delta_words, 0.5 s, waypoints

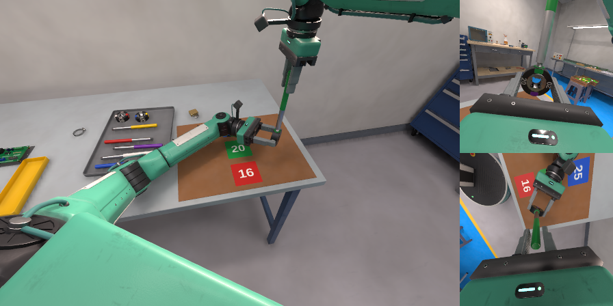R 156 257 483, -1 100 0, -16 0 99, 26. L 154 448 486, 88 -11 -46, -46 1 -89, 59. Camera 581, 0 74 68, 100 0 0

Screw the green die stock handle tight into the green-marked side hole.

R left 1 up 1 near 1 tipaway 1 ccw 65 L up 2 tipaway 0 close 10
